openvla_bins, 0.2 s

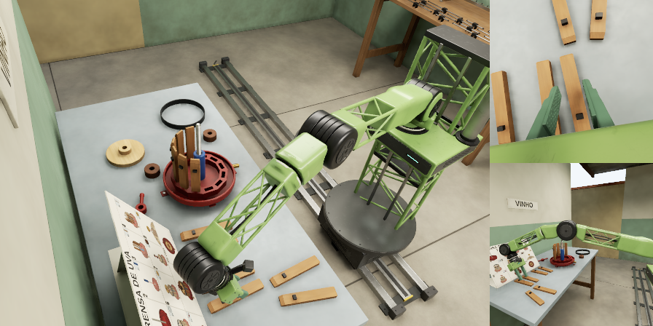R -12 350 1038, 39 46 80, 48 64 -60, 39. Base. Camera 1819, 7 -71 -70

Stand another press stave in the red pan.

129 130 130 128 128 128 95 128 128 128
